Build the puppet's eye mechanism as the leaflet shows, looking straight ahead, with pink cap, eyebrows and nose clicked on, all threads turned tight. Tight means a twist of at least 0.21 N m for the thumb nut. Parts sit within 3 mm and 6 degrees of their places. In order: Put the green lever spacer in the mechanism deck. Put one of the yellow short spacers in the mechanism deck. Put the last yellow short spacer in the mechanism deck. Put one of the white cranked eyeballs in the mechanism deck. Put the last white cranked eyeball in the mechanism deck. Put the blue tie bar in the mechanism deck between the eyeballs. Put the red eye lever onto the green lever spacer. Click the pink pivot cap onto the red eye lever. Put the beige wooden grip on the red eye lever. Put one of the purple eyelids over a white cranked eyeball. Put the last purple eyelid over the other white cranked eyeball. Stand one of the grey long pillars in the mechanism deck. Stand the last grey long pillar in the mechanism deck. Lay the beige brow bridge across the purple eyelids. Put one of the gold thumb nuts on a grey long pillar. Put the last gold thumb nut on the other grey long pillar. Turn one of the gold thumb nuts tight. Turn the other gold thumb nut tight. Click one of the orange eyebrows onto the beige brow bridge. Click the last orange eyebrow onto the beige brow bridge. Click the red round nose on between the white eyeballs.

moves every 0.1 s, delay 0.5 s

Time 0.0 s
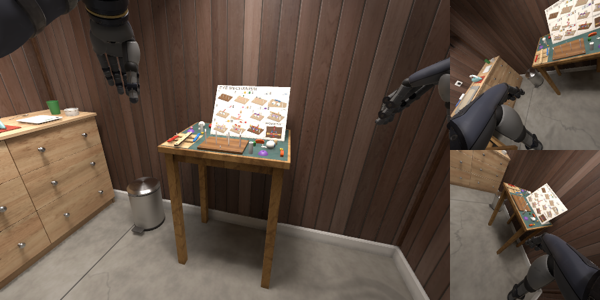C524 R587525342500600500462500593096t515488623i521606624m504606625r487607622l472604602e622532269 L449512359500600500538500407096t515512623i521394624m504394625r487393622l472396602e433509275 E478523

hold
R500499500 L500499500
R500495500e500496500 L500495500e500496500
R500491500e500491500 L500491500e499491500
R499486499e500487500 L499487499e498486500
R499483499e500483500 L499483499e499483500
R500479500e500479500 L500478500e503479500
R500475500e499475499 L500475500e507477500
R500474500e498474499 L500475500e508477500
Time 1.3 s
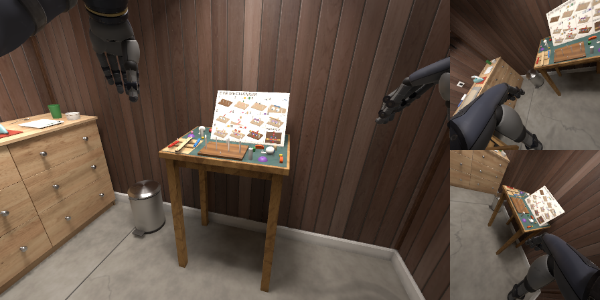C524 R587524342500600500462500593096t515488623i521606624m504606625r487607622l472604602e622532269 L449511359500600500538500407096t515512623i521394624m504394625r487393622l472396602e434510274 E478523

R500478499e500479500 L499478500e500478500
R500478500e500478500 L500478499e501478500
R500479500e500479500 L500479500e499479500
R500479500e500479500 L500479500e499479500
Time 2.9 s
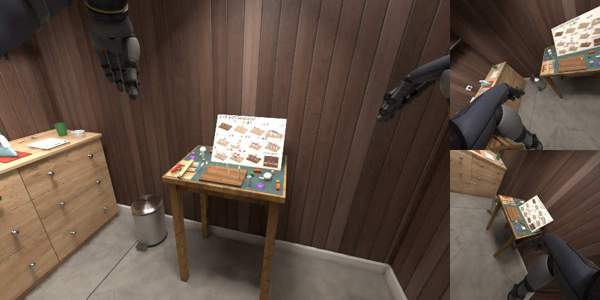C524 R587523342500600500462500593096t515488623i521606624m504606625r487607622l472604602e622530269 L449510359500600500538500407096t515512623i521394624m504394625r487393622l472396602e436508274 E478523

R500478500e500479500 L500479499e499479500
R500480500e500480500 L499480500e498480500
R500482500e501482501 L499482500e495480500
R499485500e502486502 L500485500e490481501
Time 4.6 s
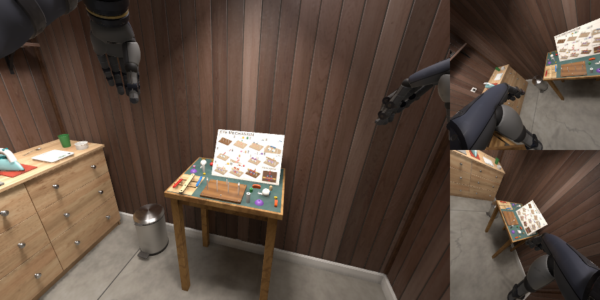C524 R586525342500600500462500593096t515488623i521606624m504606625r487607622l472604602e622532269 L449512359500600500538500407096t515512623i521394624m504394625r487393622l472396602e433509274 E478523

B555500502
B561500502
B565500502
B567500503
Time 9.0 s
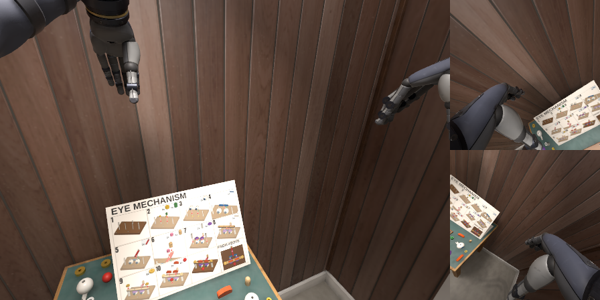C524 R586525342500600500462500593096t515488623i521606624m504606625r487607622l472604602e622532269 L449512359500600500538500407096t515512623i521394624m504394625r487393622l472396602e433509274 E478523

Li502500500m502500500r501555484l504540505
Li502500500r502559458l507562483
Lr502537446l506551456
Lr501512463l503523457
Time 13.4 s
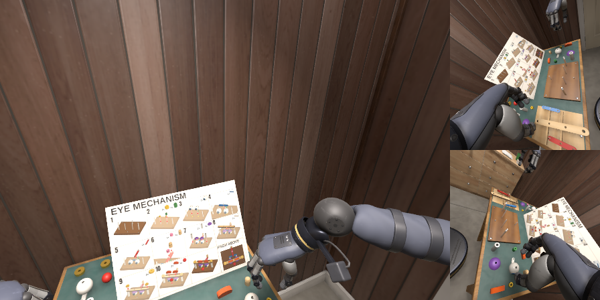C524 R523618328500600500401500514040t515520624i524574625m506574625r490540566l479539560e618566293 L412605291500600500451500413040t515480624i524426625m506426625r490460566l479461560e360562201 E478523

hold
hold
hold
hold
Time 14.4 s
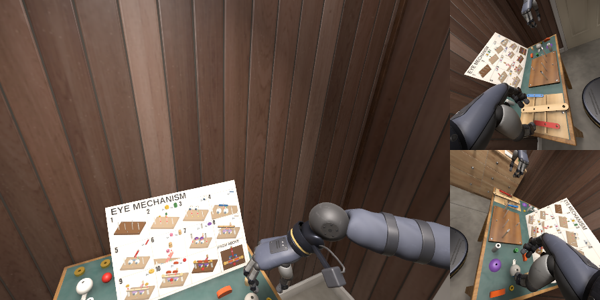C524 R522619328500600500401500514040t515520624i524574625m506574625r490540566l479539560e618566294 L406619281500600500439501421040t515480624i524426625m506426625r490460566l479461560e363563189 E478523

E551566
hold
hold
hold
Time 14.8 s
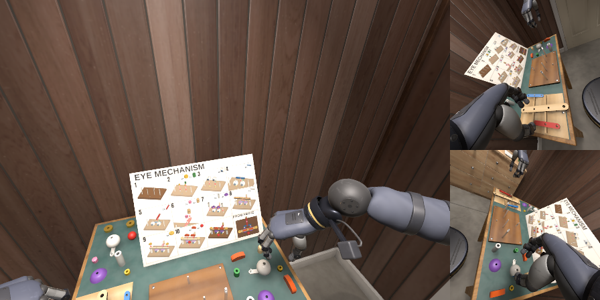C533 R535615325500600500404500527040t515520624i524574625m506574625r490540566l479539560e626562279 L414615294500600500429500429040t515480624i524426625m506426625r490460566l479461560e359559208 E485533

hold
hold
hold
R496500504500502500500t500503500i500499500m500498500
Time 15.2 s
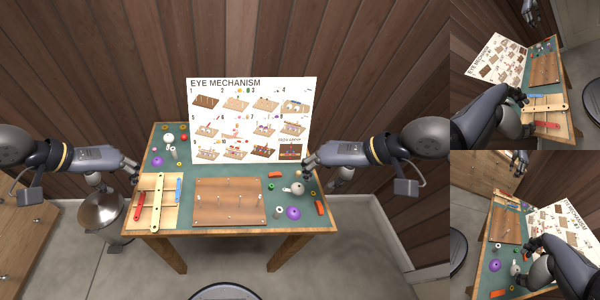C552 R558608316500600500413500550040t515520624i524574625m506574625r490540566l479539560e634556248 L433608316500600500414501449040t515480624i524426625m506426625r490460566l479461560e358552248 E499551

R491502509500504500500t500506500i500495500m500495500
R484514514500507500500m500495500
R479528518500510500500t500505500i500495500m500495500
R478535519500511500500t500504499i500498500m500498499
R478536519500511500500t501519495i499491498m499491497r500501498l500500498
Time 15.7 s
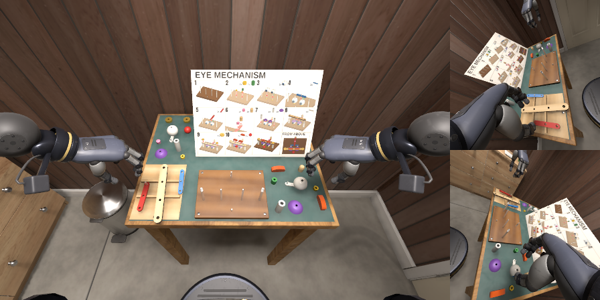C553 R559608316500600500414500552040t515520624i524574625m506574625r490540566l479539560e634555247 L434608317500600500413501450040t515480624i524426625m506426625r490460566l479461560e358552250 E500552

R478536519501511500500t500506498i500497499m500496499r500500499l500499500
R478535519501511500500t501515496i499492498m500492498r500501498l500500498
R480533517500510500500t499490503i501503501m500504502r500500501l500500501 L500500500
R483530515500508499500m500505502e483524516
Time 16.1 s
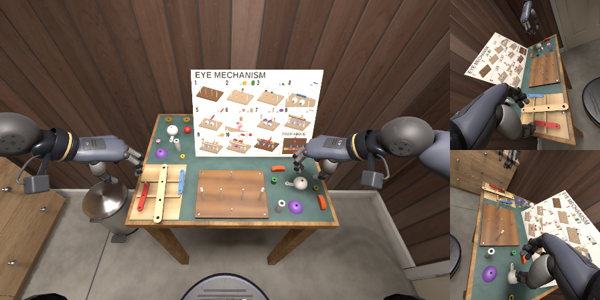C553 R552616322500600500421500561027t515526624i524569625m506568625r490540566l479539560e632563255 L434608317500600500413500450040t515480624i524426625m506426625r490460566l479461560e358552250 E500552

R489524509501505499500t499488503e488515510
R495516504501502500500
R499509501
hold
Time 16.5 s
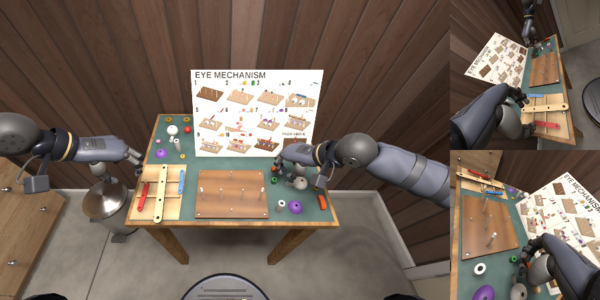C553 R542633332500600499433500574008t516539621i523562624m506561623r490541565l478539558e623580267 L434608317500600500413500450040t515480624i524426625m506426625r490460566l479461560e358552250 E500552

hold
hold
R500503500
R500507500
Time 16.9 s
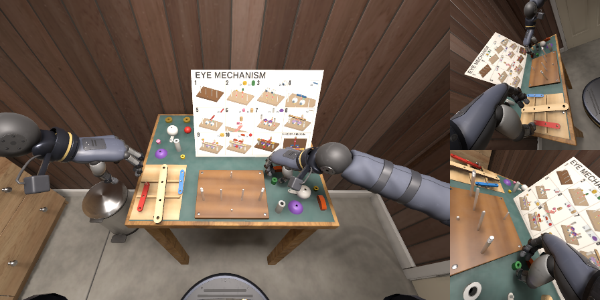C553 R539641334500600500436500577024t515527624i524566625m506567625r490540566l478539560e620584269 L434608317500600500413500450040t515480624i524426625m506426625r490460566l479461560e358552250 E500552

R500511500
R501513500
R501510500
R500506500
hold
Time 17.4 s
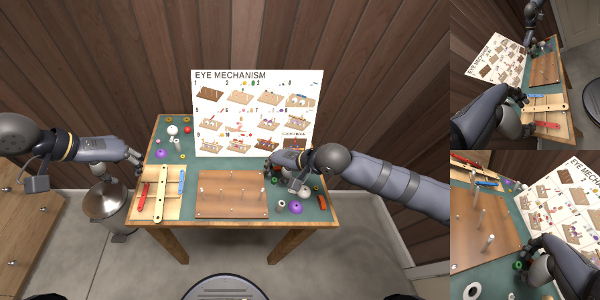C553 R539641334500600500436500577024t515527624i524566625m506567625r490540566l478539560e620584269 L434608317500600500413500450040t515480624i524426625m506426625r490460566l479461560e358552250 E500552

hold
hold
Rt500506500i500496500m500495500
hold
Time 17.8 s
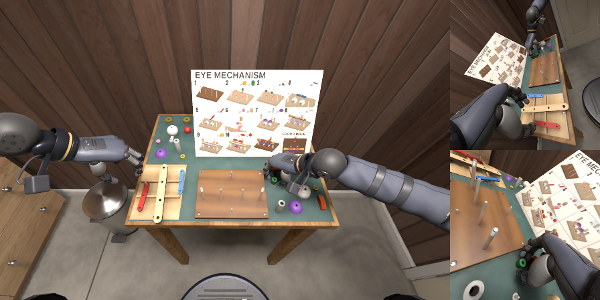C553 R539646335500600500436500577024t515527624i524566625m506567625r490540566l478539560e619586269 L434608317500600500413500450040t515480624i524426625m506426625r490460566l479461560e358552250 E500552

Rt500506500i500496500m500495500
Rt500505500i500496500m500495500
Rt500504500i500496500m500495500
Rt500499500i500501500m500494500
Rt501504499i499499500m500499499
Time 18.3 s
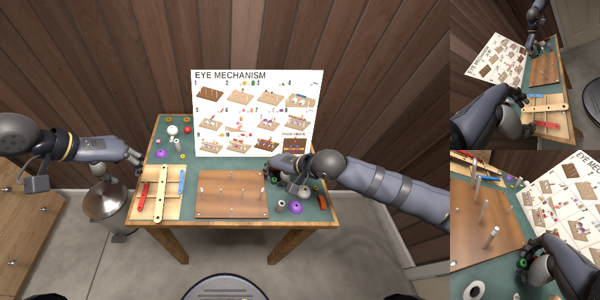C553 R539647335500600500436500577023t515528624i524566625m506566626r490540566l478539560e619587269 L434608317500600500413500450040t515480624i524426625m506426625r490460566l479461560e358552250 E500552

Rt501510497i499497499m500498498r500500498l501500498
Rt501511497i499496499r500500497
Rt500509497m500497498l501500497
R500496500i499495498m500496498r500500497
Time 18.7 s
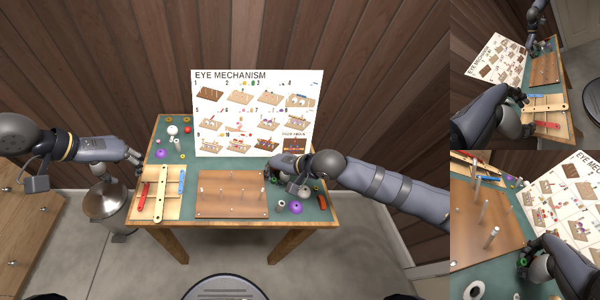C553 R539647335500600500436500577012t515533625i524561625m506560626r490540566l478539560e619587269 L434608317500600500413500450040t515480624i524426625m506426625r490460566l479461560e358552250 E500552

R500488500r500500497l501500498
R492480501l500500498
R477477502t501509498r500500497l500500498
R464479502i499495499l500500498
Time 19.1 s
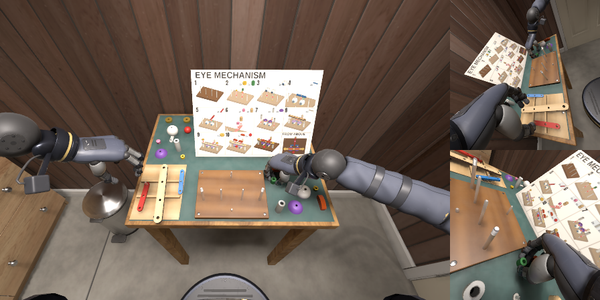C553 R539647335500600500436500577011t515535624i524562626m506559625r490540564l479539558e619587269 L434608317500600500413500450040t515480624i524426625m506426625r490460566l479461560e358552250 E500552

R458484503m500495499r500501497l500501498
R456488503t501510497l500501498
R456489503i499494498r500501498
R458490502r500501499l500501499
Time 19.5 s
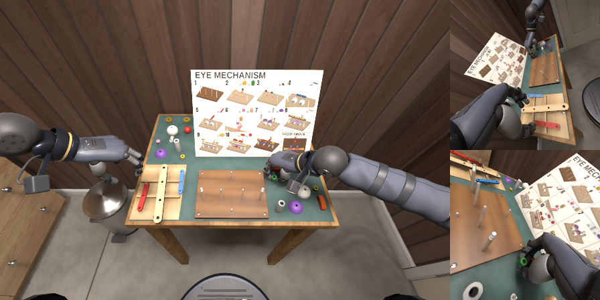C553 R538642335500600500436500577010t515535624i524561625m506559625r490540561l479539555e619586270 L434608317500600500413500450040t515480624i524426625m506426625r490460566l479461560e358552250 E500552

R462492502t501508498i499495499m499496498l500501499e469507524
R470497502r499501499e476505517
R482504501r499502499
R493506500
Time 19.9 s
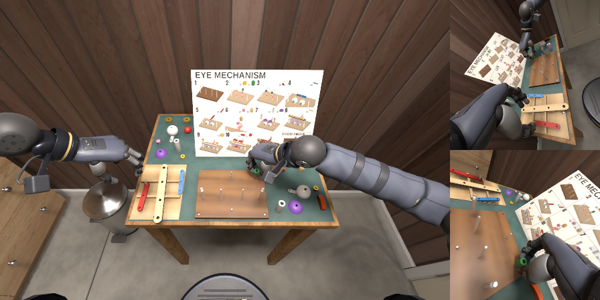C553 R521635336500600500436500577010t515535625i524562625m507559626r490541558l479540553e609591281 L435608317500600500413500450040t515480624i524426625m506426625r490460566l479461560e358552250 E500552

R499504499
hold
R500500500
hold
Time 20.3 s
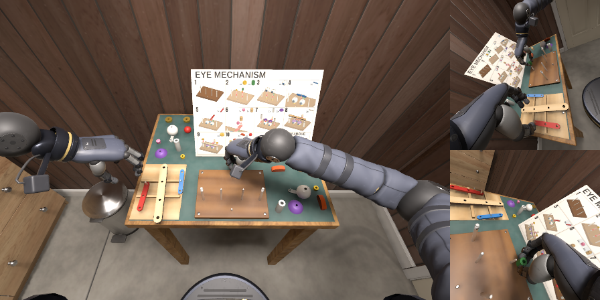C553 R505631337500600500436500577010t515535625i524562626m506558625r490542557l478541551e596595290 L435608317500600500413501450040t515480624i524426625m506426625r490460566l479461560e359552250 E500552

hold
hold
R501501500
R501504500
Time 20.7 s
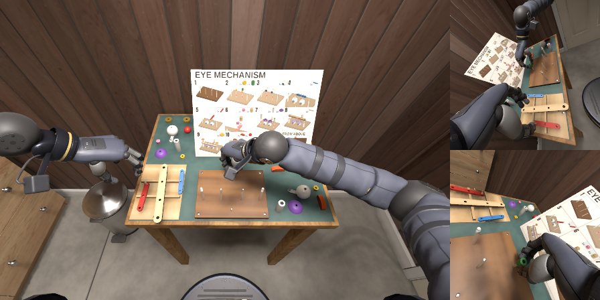C553 R503633337500600500436500577010t515535625i524561626m506558625r490543556l478541551e594596291 L434608317500600500413500450040t515480624i524426625m506426625r490460566l479461560e358552250 E500552

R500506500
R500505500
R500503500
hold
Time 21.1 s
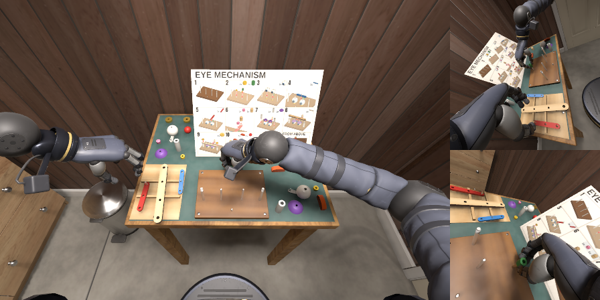C553 R503633337500600500436500577010t515535625i524561626m506558625r490543556l478541551e594596291 L434608317500600500413500450040t515480624i524426625m506426625r490460566l479461560e358552250 E500552

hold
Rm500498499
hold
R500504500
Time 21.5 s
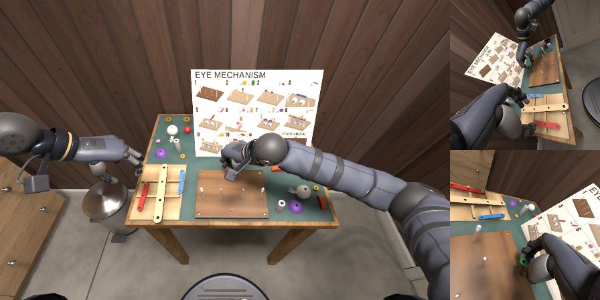C553 R503635337500600500436500577010t515535625i523561626m506558625r490543556l478541551e594597290 L434608317500600500413500450040t515480624i524426625m506426625r490460566l479461560e358552250 E500552

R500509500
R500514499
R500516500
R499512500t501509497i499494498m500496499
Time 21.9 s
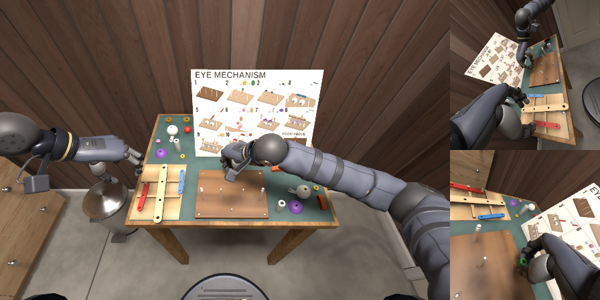C553 R503636337500600500436500577010t515535625i523561626m506559625r490543556l478541551e594597290 L434608317500600500413500450040t515480624i524426625m506426625r490460566l479461560e358552250 E500552

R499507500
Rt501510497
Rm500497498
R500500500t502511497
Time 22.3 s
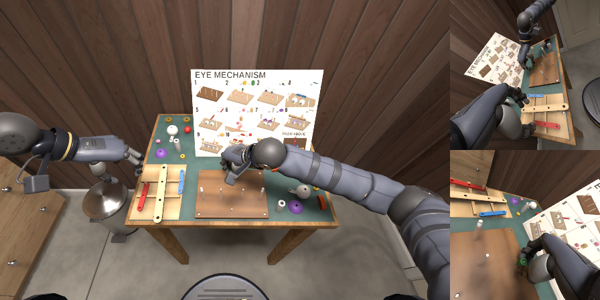C553 R503641337500600500436500577010t514535625i523561626m506559625r490543556l478541551e594599288 L434608317500600500413500450040t515480624i524426625m506426625r490460566l479461560e358552250 E500552

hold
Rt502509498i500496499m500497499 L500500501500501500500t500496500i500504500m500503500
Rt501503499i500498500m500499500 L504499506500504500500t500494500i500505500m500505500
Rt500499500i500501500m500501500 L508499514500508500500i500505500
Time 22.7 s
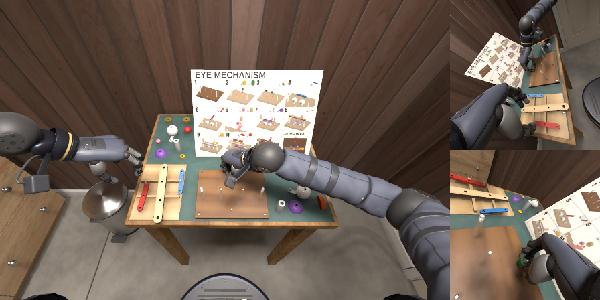C553 R503643337500600500436500577010t514535625i523561625m506558626r490543556l478541551e593599288 L434608317500600500413500450040t515480624i524426625m506426625r490460566l479461560e358552250 E500552

Rt500498500i499502500m500502500 L513510526500514501500t500495500i500505500m500505500
Rt500497500i499503500m500503500 L518523535500520501500t500496499i500502499m500502499
Rt500496500i500504500m500504500 L520530538500522500500t501480494i499510497m500509497r500500498l500500498e521517555
Rt501492500i500507500m500508500r500500503l500499503 L521531538500522500500t500494499i500503500m500503500r500500499l500500499
